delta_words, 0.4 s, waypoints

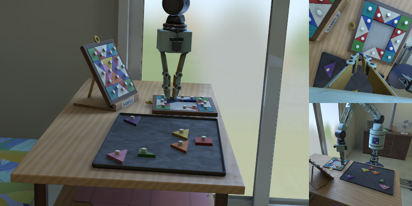R 83 447 1921, 0 100 -1, 98 1 18, 13. Camera 1293, 1 25 97, 100 -4 0

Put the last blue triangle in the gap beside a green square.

R right 17 down 12 away 44 tipaway 1 ccw 1 close 5
